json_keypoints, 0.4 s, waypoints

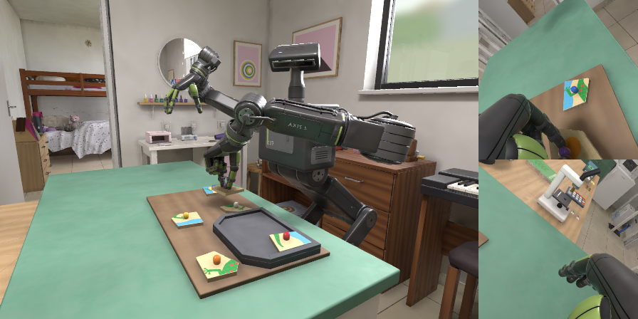R 418 -157 1054, 0 0 -100, 100 0 0, 96, tips 15 -12 123, 21 106 124, 4 106 125, -13 107 122, -28 104 102. L 441 193 872, 0 0 -100, -20 98 0, 2, tips 15 -34 124, 16 -58 125, 7 -44 66, -10 -41 59, -22 -41 53. Camera 777 807 1083, -51 -83 -20, -85 52 1
{"right": {"points": [418.2, -157.4, 1173.5, 360.1, -157.5, 1053.6, 476.1, -157.5, 1053.4], "thumb": [15.0, -12.0, 123.1], "index": [21.1, 105.6, 124.2], "middle": [3.9, 106.3, 125.3], "ring": [-12.5, 106.7, 121.6], "little": [-28.1, 104.3, 102.2]}, "left": {"points": [440.9, 193.4, 992.2, 438.8, 204.0, 872.2, 443.2, 182.8, 872.2], "thumb": [14.7, -34.4, 124.1], "index": [15.8, -58.2, 125.3], "middle": [6.7, -43.9, 66.2], "ring": [-10.3, -41.3, 58.8], "little": [-21.9, -41.0, 53.4]}}

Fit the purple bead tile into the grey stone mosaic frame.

{"right": {"points": [418.1, -156.7, 1173.6, 360.1, -156.8, 1053.6, 476.1, -156.8, 1053.6]}, "left": {"points": [455.0, 248.9, 992.6, 447.5, 255.6, 872.6, 462.0, 241.9, 872.6], "thumb": [15.2, -40.6, 122.4], "index": [16.7, -52.4, 123.5], "middle": [6.6, -43.8, 65.9], "ring": [-10.5, -41.5, 58.7], "little": [-21.5, -41.0, 53.2]}}
